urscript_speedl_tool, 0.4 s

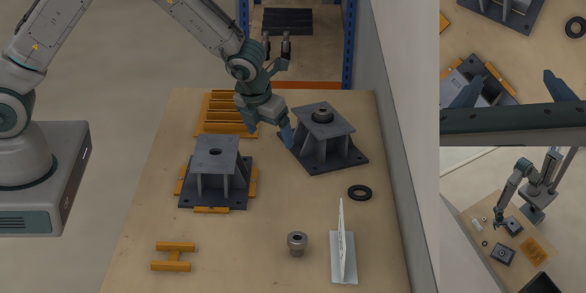R 85 793 1328, 24 94 24, 74 -2 -67, 96. Base. Camera 935, -2 53 85, 100 4 0

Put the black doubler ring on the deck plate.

speedl(in_tool([0.066, 0.118, 0.025, -0.24, 0.05, 0.63]), a=5)
rq_move(51)
set_base([0.000, 0.000, 0.000])
